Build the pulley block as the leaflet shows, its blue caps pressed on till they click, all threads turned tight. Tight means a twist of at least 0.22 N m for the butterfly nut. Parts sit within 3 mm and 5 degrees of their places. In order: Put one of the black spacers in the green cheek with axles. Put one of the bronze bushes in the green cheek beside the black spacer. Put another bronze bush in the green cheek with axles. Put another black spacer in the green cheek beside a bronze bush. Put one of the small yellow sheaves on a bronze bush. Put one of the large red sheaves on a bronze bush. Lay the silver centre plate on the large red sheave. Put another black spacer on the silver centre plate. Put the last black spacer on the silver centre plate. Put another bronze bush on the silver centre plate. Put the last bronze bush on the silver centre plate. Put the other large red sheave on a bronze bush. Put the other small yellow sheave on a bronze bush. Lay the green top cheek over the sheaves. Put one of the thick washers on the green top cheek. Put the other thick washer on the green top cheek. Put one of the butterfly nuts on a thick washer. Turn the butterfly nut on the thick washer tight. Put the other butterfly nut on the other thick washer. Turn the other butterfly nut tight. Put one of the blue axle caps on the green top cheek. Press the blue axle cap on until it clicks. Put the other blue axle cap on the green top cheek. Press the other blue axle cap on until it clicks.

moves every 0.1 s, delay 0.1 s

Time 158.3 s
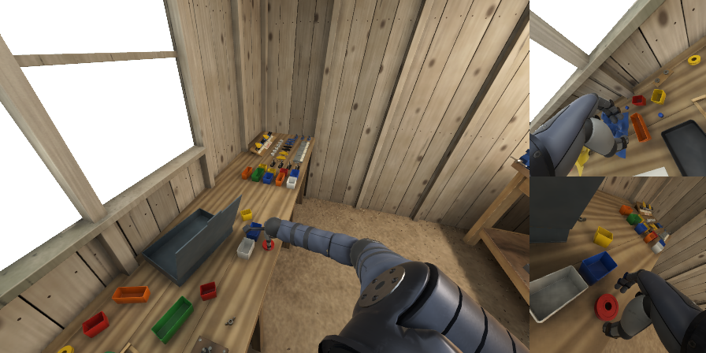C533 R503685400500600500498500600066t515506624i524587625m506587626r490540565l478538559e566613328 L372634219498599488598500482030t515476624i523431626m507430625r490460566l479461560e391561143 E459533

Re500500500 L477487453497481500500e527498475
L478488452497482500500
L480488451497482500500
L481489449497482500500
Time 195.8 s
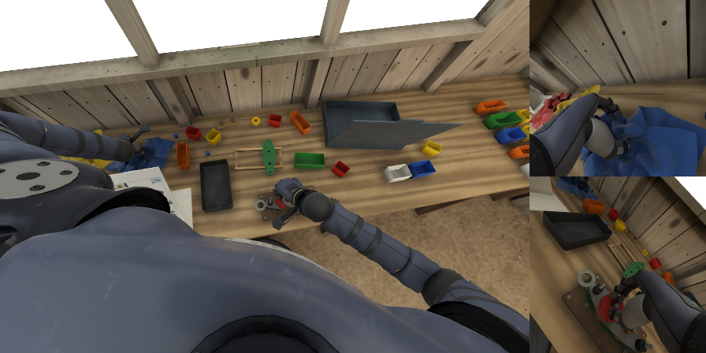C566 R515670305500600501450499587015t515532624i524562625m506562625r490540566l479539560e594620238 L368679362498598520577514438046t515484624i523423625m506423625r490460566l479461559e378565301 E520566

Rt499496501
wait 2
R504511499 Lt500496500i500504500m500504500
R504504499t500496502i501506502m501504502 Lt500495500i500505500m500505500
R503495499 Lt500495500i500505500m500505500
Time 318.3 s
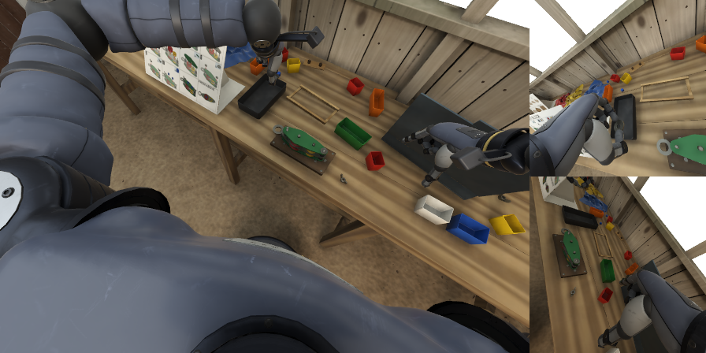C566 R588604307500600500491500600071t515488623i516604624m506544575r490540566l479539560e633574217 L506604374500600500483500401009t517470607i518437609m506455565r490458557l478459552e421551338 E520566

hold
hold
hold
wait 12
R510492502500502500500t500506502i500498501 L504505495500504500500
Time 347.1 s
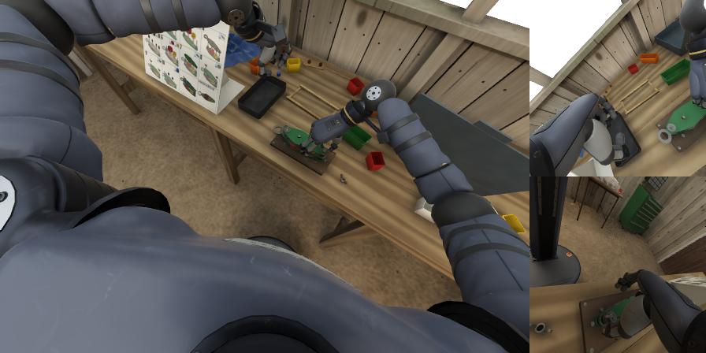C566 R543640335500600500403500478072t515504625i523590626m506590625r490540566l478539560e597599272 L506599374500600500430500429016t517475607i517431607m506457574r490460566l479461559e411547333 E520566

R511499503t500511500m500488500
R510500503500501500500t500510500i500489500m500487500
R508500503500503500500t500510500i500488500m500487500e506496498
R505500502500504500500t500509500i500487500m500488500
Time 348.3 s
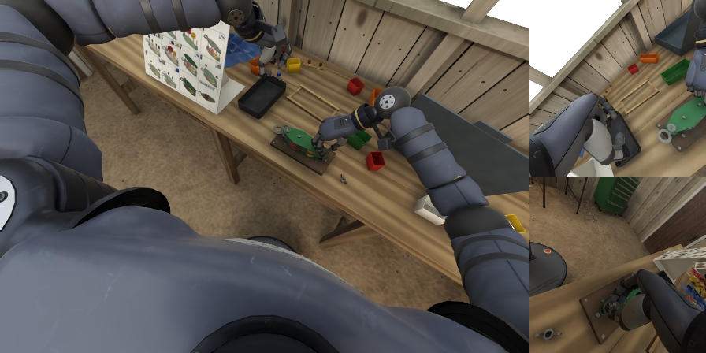C566 R548640336500600500401500514009t515534623i523554623m506560624r490540563l479539557e602600266 L506599374500600500430500429016t517475607i517431607m506457574r490460566l479461559e411547333 E520566

R499501500500537500500t503516495m500488496r500501498
R498501501500536500500t504517494i500496499m499486495r500501498l500501498
R498501501500536500500t504519494i500495499m498485494r500501498l500501498
R499501501500536500500t505521492i499495498m498484493r500500497l500501498
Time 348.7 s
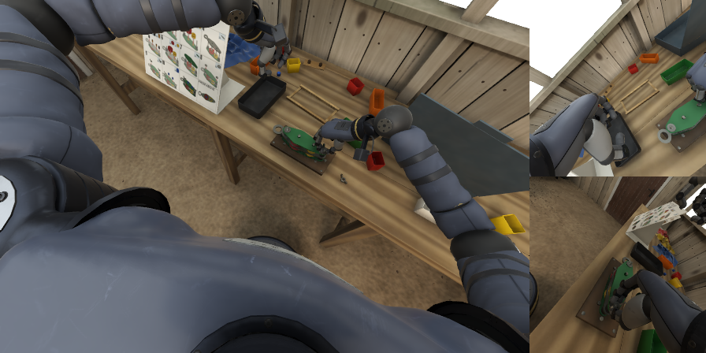C566 R548640336500600500422500563007t514534623i523552623m507560626r490541561l479540555e605605256 L506599374500600500430500429016t517475607i517431607m506457574r490460566l479461559e411547334 E520566

R499501501500536500500t505515495i500499500m499488495r500501497l500501498
R499501502499536499500t504510497i500503501m500489495l500501498
R499501502499536499500t504506498i501505502m500491496r500501498l500501498
R499501502499535499500t504504499i501505502
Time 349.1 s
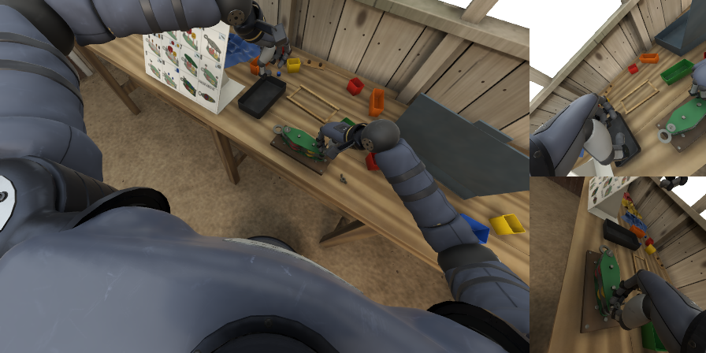C566 R547640337500600500465500594007t513534623i523552623m506560626r490542558l478542552e601611251 L506599374500600500430500429016t517475607i517431607m506457574r490460566l479461559e411547334 E520566

R499501501500534500500t505503500i500502501m500493498
R499501501500533500500t504502500m500494498r499500501l501499501
R499501501499532499500t504502500r499499502l501498502
R499501501499530499500t504502500i500501500m499495498r500499503l501498503
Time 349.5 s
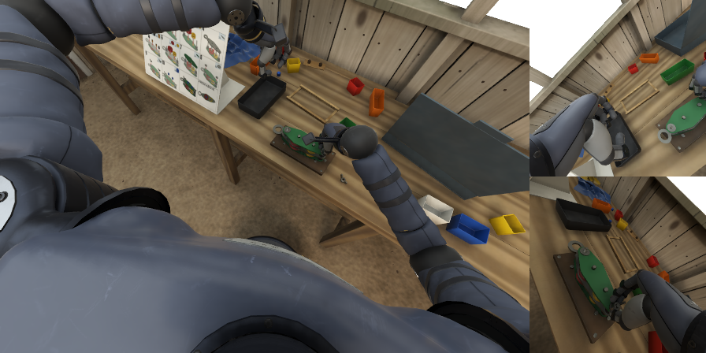C566 R547640338499600501513499599011t513531624i523555625m507560626r490542557l478542552e591618250 L506599374500600500430500429016t517475607i517431607m506457574r490460566l479461559e411547334 E520566

R499502500499527500500t504501500m499496498r500499503l500499503
R499501500499525500500r500500503
R499501500499522499500r500500503l500500502
R499502500499518499500t506502500
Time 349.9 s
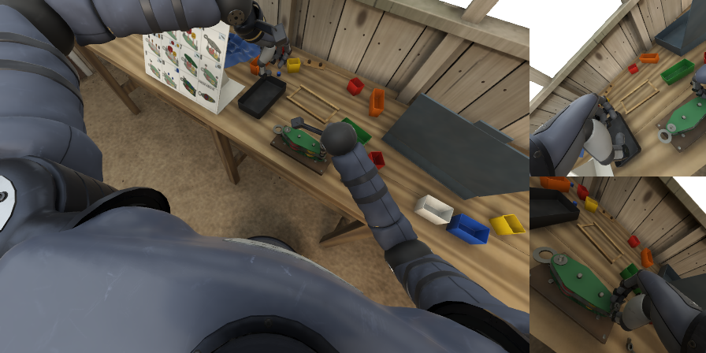C566 R547640338499600501550499587013t510530624i523556625m507561626r490541561l478540555e580622253 L506599374500600500430500429016t517475607i517431607m506457574r490460566l479461559e411547333 E520566

R499501499499510500500m499496499l501499502
R499501499499504500500r500499501
Rt505501500
Rr500500501
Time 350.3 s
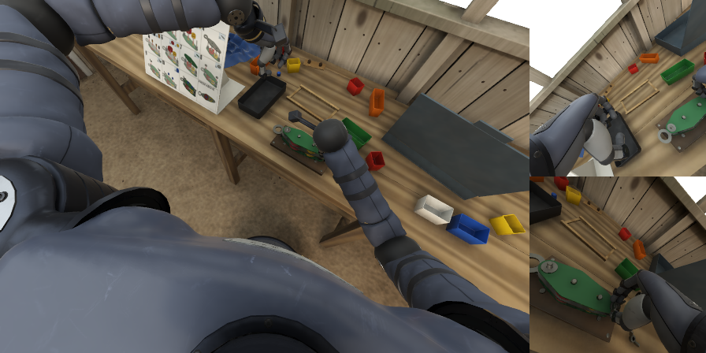C566 R547640338500600501561500579014t510530624i523556625m507561627r490541563l479539557e575622255 L506599374500600500430500429016t517475607i517431607m506457574r490460566l479461559e411547333 E520566

R499501499499498500500t504501500m500496499
R499501499499491500500t501501500m500499500
R499501499500484500500t500499500i500501500m500501500r500500499
R499501498500480500500t500498500i500503500m500503500
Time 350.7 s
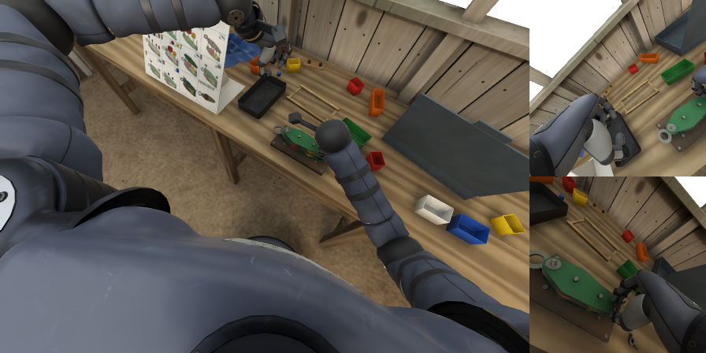C566 R547640338500600500554500584014t511529624i523556625m507561627r490541564l479539558e576622255 L506599374500600500430500429016t517475607i517431607m506457574r490460566l479461559e411547333 E520566

R500501498500479500500t500496500i500504500m500504500
R500501499500479500500t500495500i500505500m500505500
R500500499500479500500t502489500i500514500m500514499r500500501l500500501
R502496499500480501500t503489500i500517500m500519498r500500502
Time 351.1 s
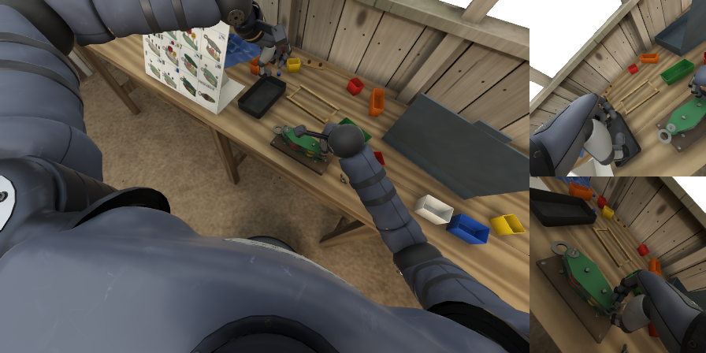C566 R547640338500600500525500597023t510525624i523561625m507565626r490541563l479539558e584621252 L506599374500600500430500429016t517475607i517431607m506457574r490460566l479461559e411547334 E520566

R505492500500479501500t503493500l500500502e525488498
R504493500500469500500t503497500i501507500m500504499r500500502
R502498500500458500500m500497500
R501500500500452501500m500496501
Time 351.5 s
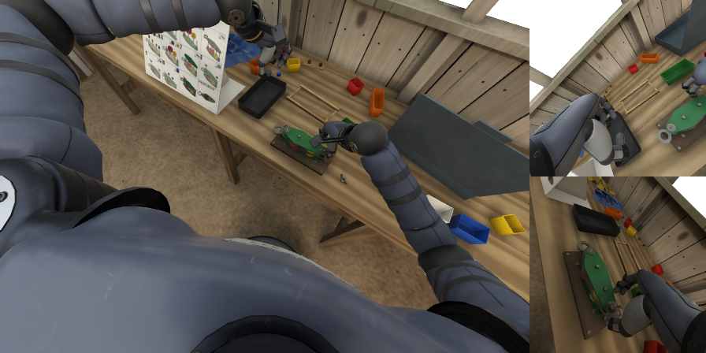C566 R548638337501600500484500599048t514516624i523577625m507581624r490541565l479539559e594616251 L506599374500600500430500429016t517475607i517431607m506457574r490460566l479461559e411547334 E520566

R501500500500451501500
R501499500500452501500
R500499500500452501500
R500500501500451501500
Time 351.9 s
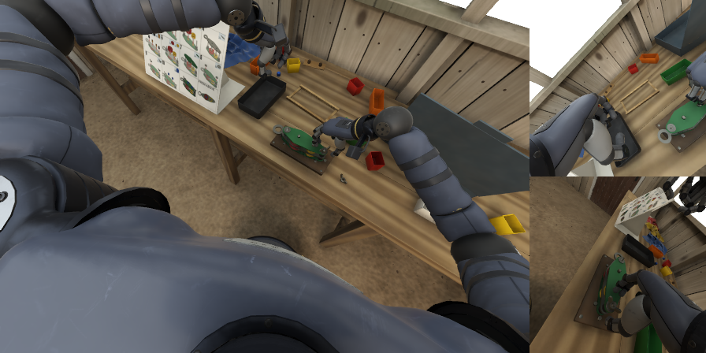C566 R548638337500600500423500564047t515516624i524577625m507578625r490541566l479539560e605606254 L506599374500600500430500429016t517475607i517431607m506457574r490460566l479461559e411547334 E520566

R500500501500451501500
R499499500500451500500
R499499500500451500500
R499499500500451500500
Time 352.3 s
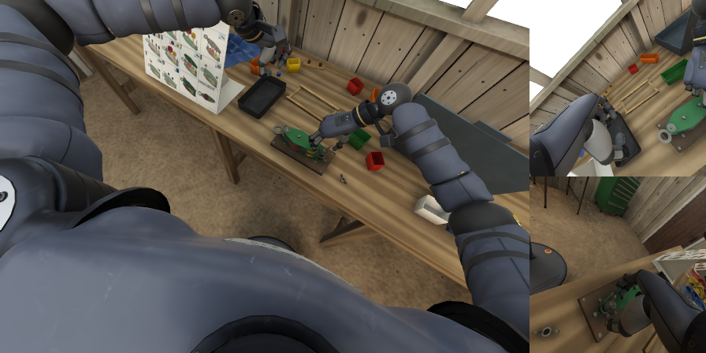C566 R548638337500600500401500488046t515516624i524577625m507578625r490541566l479539560e600596271 L506599374500600500430500429016t517475607i517431607m506457574r490460566l479461559e411547333 E520566

R500500500500451500500
R499500500500451500500e473477535
R499500500500451500500e477467535
R500499500500451500500e479459533
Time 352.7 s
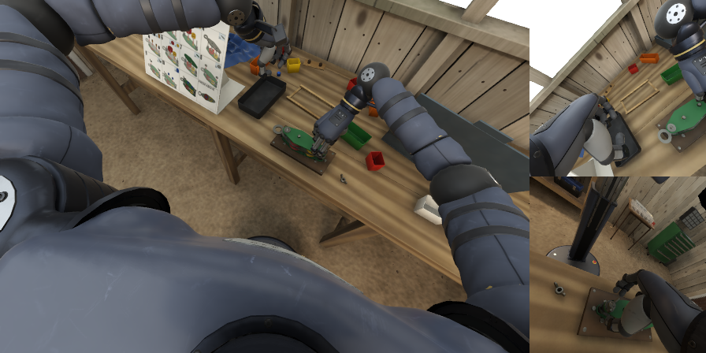C566 R548638337500600500427500431046t515516624i524577625m507578625r490541566l479539560e592590283 L506599374500600500430500429016t517475607i517431607m506457574r490460566l479461559e411547333 E520566

R501499501500454500500e479460528
R503501500500465500500
R504504499500477500500e489490508
R503504499500488500500
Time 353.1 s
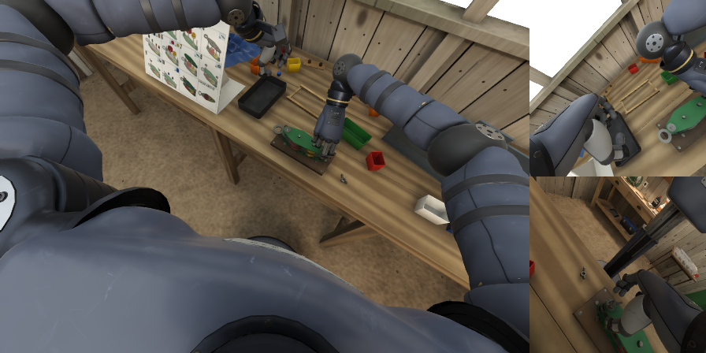C566 R549638337500600500478500402046t515516624i524577625m507578625r490541566l479539560e584575294 L506599374500600500430500429016t517475607i517431607m506457574r490460566l479461559e411547333 E520566

R502504500
hold
R499501500500500500500
hold
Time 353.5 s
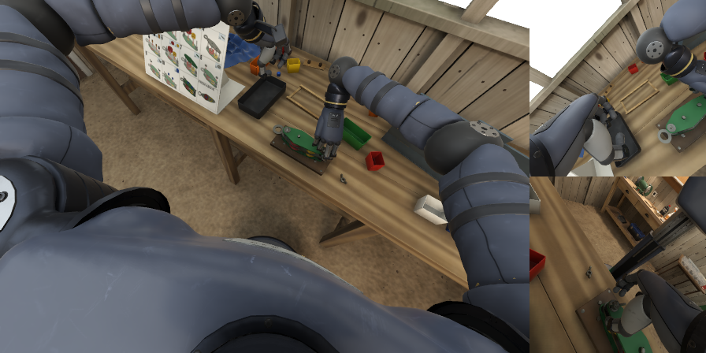C566 R549640337500600500485500401046t515516624i524577625m507578625r490541566l479539560e582575295 L506600374500600500430500429016t517475607i517431607m506457574r490460566l479461559e411547333 E520566

hold
Rt500504500i500497500m500496500
Rt500512500i500489500m500488500
Rm500488500
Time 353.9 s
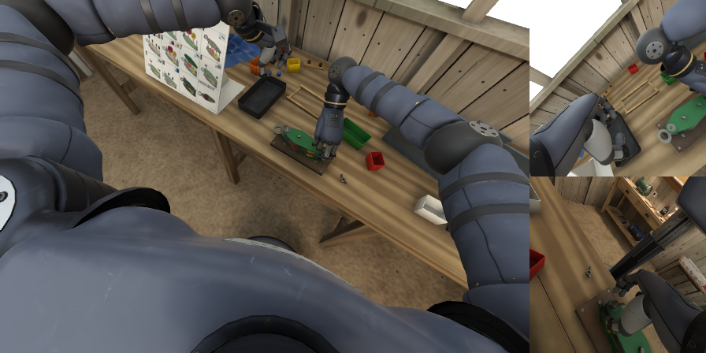C566 R549640337500600500485500401043t515518624i524575625m507576625r490541566l479539560e582575295 L506599374500600500430500429016t517475607i517431607m506457574r490460566l479461559e411547334 E520566

Rt500511500i500489500m500488500
Rt500508500i500496500m500495500
Rt500503500i500496500m500495500
Rt500503500i500497500
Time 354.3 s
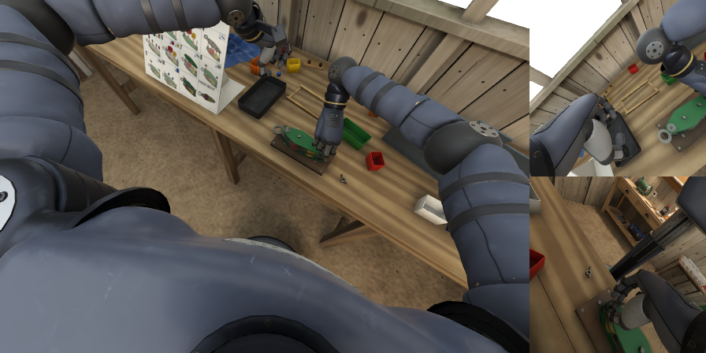C566 R549640337500600500485500401018t515531624i524564625m507563625r490541566l479539560e582575295 L506599374500600500430500429016t517475607i517431607m506457574r490460566l479461559e411547333 E520566

Rt500504499i499498500m500496499
Rt502517494i498492498m499491496r500500498l500500498
Rt503528488i498487495m499485493r500500497l501500497
Rt503523490i498489496m499487494
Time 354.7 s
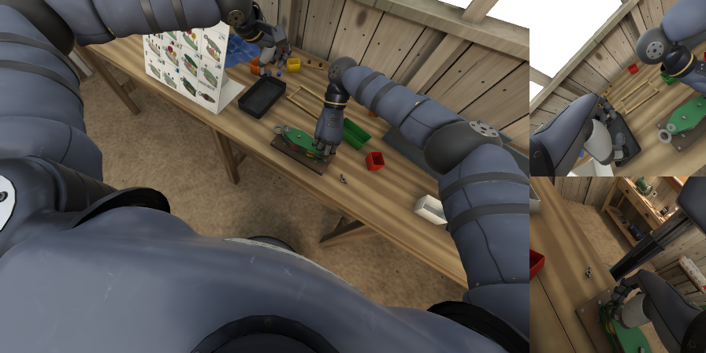C566 R549640337500600500485500401008t516536623i523558624m506560625r490541565l479539559e582575295 L506599374500600500430500429016t517475607i517431607m506457574r490460566l479461559e411547334 E520566

R500501499t501514495i500496499m499488495r500500497l501501497
R500503499500502500500t500508497i500502501m499489495r500500497
R500503499500511500500m500491496l500500498
R500503498500521500500t500507498i500503501m500492497r500500497l500500498
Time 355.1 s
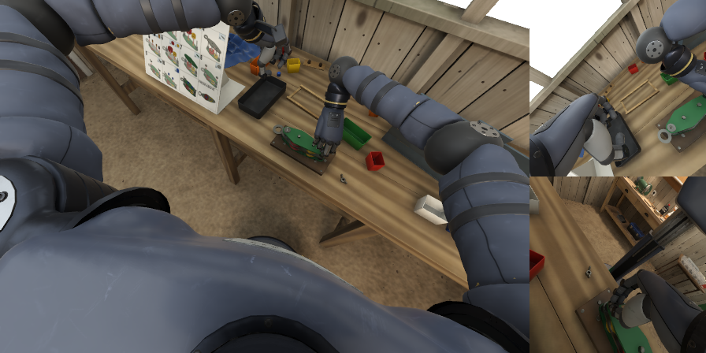C566 R550640338500600500482500402004t516538622i523554623m506560625r490540561l479540555e582575295 L506599374500600500430500429016t517475607i517431607m506457574r490460566l479461559e411547334 E520566

R500503498500527500500t500504499i501504501m500494497l500500498
R500503498500528501500t501503499m499494498r500501497l500501498
R499503498500528501500t503502500l500501498
R498502499500528500500t505505499i500499500e521505486
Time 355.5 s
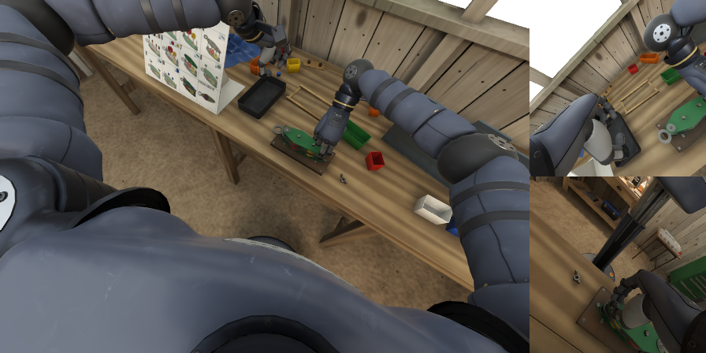C566 R550640337500600500447500415010t511535623i523558624m507562626r490541558l479540553e589578291 L506599374500600500430500429016t517475607i517431607m506457574r490460566l479461559e411547334 E520566

R498502500500528500500t507511497i499497499m499490496r499501499l500501499
R498503500500528500500t510515496i499496499r499501499l500501499
R498503500500528501500t511514496
R498502501500527501500t508514496r500501499
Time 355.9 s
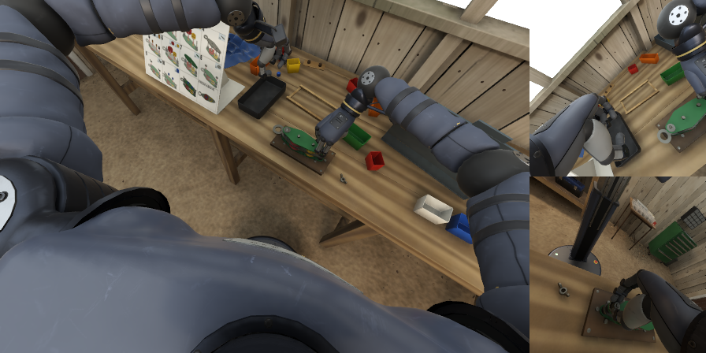C566 R549640336500600500419500442010t508534623i523555623m507562626r490542557l478542551e598580285 L506599374500600500430500429016t517475607i517431607m506457574r490460566l479461559e411547334 E520566

R498502500500527500500e519504483
R498502501500527500500t509512497i500501500r500501499
R497502501500526500500t510507499i500503501m498492497
R497502502500524500500t511508499i500502501
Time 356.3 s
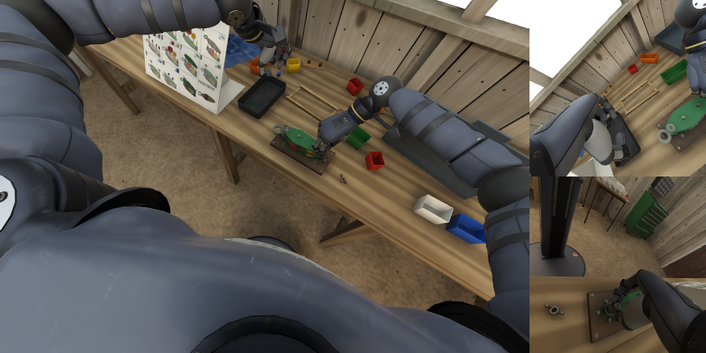C566 R549640336500600500403500475010t504534622i523555623m508563626r490543556l478542551e606582278 L506599374500600500430500429016t517475607i517431607m506457574r490460566l479461559e411547334 E520566

R498502502501523501500t512510498
R498502502501521501500
R498502503500519500500t513510499e510498490
R499502503500516500500m498493498
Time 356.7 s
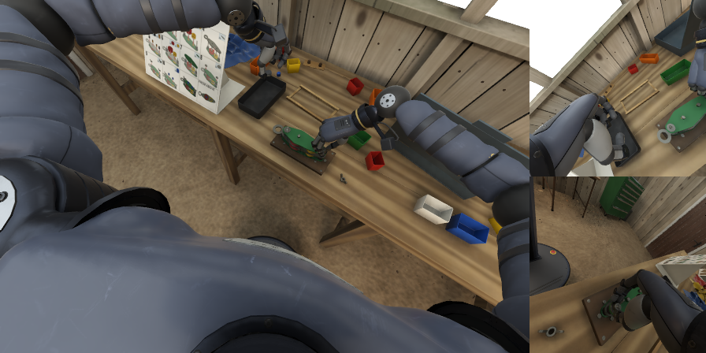C566 R548640335500600499400500507010t501534622i523556624m508562626r490543556l478542551e612583271 L506599374500600500430500429016t517475607i517431607m506457574r490460566l479461559e411547334 E520566

R500502503501510500500
Rt515504501i501501500r500500501l500500501
hold
R500503502
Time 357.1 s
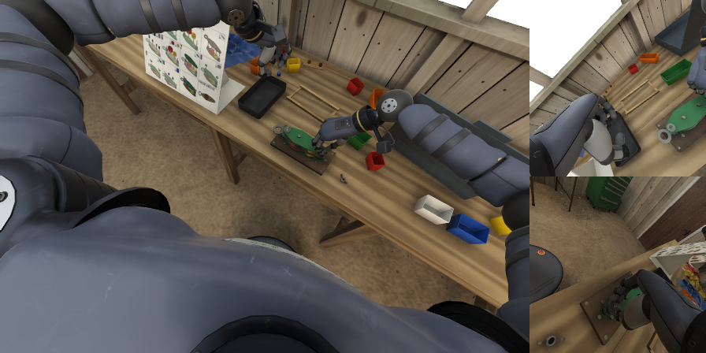C566 R548640335499600500401499514009t503535622i523557624m508562626r490543556l478542551e614582269 L506599374500600500430500429016t517475607i517431607m506457574r490460566l479461559e411547334 E520566

R500503502500499500500t512503501i500501501m498494498r500499501l501499501 Lt500501500i500499500
R501503502500487500500t512501501i500503501m499497498r500498502l501499502
R502503502500474500500t512496502i500506501m499501499r500499504l500499503
R503503502500468500500t511493502i500508501m499505499r500499507l501498506
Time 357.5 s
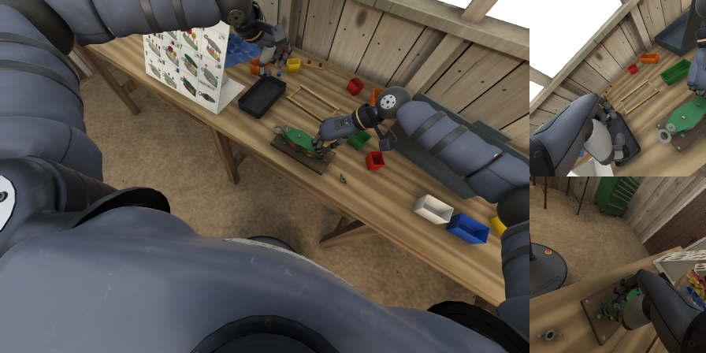C566 R548640336500600500400500501012t505534623i523559625m508562626r490541558l478541553e612582271 L506599374500600500430500429018t517476607i517430608m506457574r490460566l479461559e411547334 E520566

R502502501500466500500t508494501r500499506l500499504
R501500501500466500500t506496500m499504500r500499505l500500503
R501497501500468500500t502498500r500500502l500500502e477491524
R501488500500480499500t500500501r500500501
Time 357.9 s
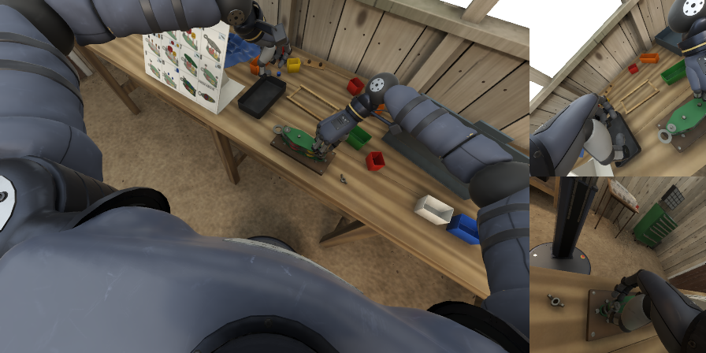C566 R549640336499600500412499453025t516527624i523566626m507567625r490540565l478540558e603582280 L506599374500600500430500429018t517476607i517430608m506457574r490460566l479461559e411547333 E520566

R501478500t499501500m500499500
R502471500500503500500t499501500m500499500
R503468501500509500500
R505472501500514500500
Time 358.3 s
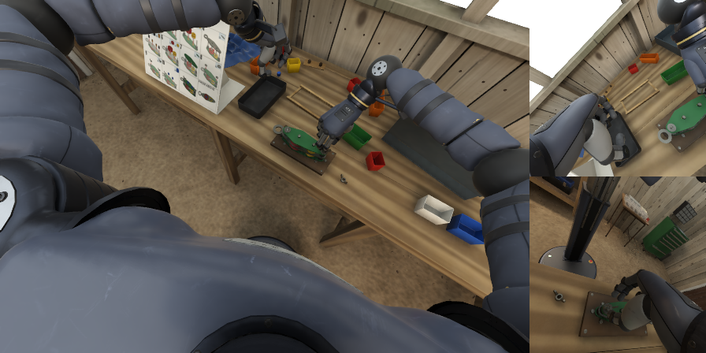C566 R550631336500600500416500446024t515527624i523566626m506566625r490540566l478539559e602577283 L506599374500600500430500429018t517476607i517430608m506457574r490460566l479461559e411547333 E520566

R505479502500517500500
R506486502500519500500e516493489
R507488503500519500500 L501501499
R507488502500519500500 L508504493500503500500
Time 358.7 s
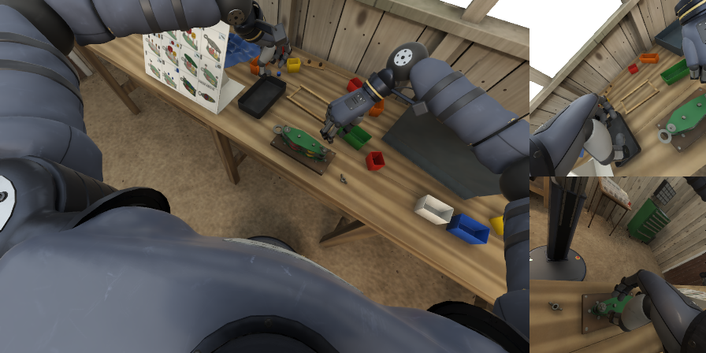C566 R552622337500600500405500469024t515527624i523566626m506566625r490540566l478539559e608573279 L506599374500600500430500429018t517476607i517430608m506457574r490460566l479461559e411547333 E520566

R507486502500519501500 L516509485500506500500
R508485503500519501500 L525515477500510500500
R510484504500519500500 L531520471500512500500
R512481504500519500500 L535521468500514500500e522509509
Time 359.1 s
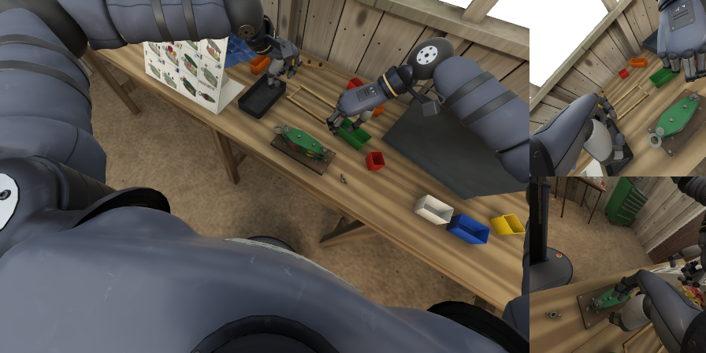C566 R555616338500600500400500497024t515527624i523566626m506566625r490540566l478539559e615572274 L514604367500600500422500437018t517476607i517430608m506457574r490460566l479461559e415549335 E520566

R514477505500519500500 L535521468500514500500e525507509
R518471506500519500500 L535521468500514500500
R522465508500519500500e513480488 L535522467500514500500
R524463508500519500500e512479489 L535522467500514500500
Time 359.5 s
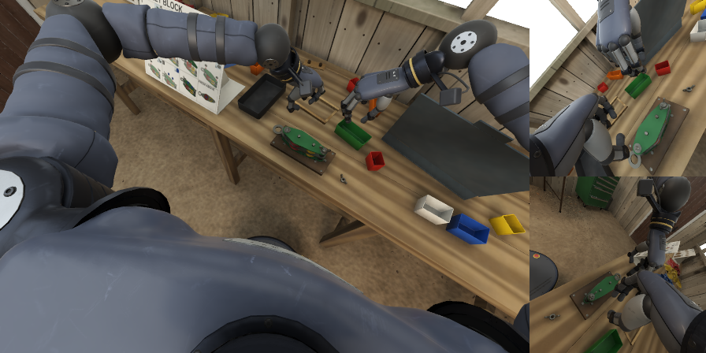C566 R562605341500600500403500525024t515527624i523566626m506566625r490540566l478539559e620567268 L529614353500600500411500455018t517476607i517430608m506457574r490460566l479461559e426553339 E520566

R525463508500519500500e510480490 L535522468500514499500
R524465508500519500500 L535521468500514499500
R522467507500519500500 L535521468500514499500
R521469506500518500500 L535521468500514500500
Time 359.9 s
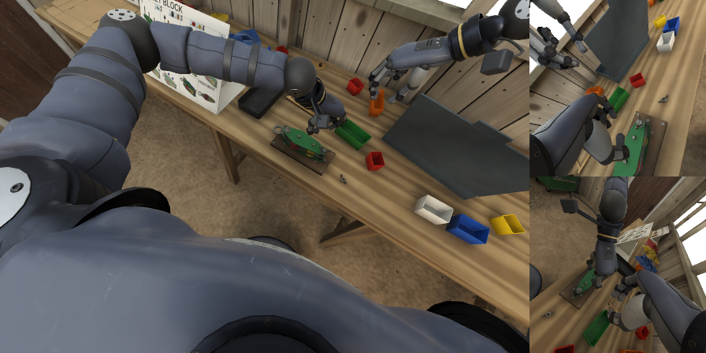C566 R573590344500600500414500552024t515527624i523566626m506566625r490540566l478539559e624558264 L544623339500600500403500474018t517476607i517430608m506457574r490460566l479461559e440559341 E520566

R520471506500518500500 L534522468500514500500e538512498
R517477505500515500500 L533522470500513500500e537512496
R511483504500511500500 L530523473500512499500e534514494
R506491502500506499500 L524527477500509499500
